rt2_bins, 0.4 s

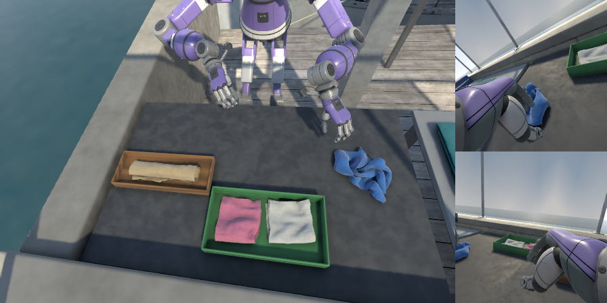R 584 -66 970, 31 54 -78, 93 1 38, 34, tips 15 22 124, 21 71 125, 4 72 125, -13 72 122. L 666 297 899, 17 6 -98, -74 -65 -16, 43, tips 15 -18 124, 21 -76 125, 4 -76 125, -13 -76 122. Base. Camera 1219 77 1647, -50 -17 -85, -15 98 -11

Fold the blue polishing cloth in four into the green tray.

0 128 128 128 128 128 128 163 128 128 128 128 128 128 128 128 128 128 128 128 137 142 112 133 140 148 140 128 128 128 128 128 128 128 128 128 128 128 128 128 128 128
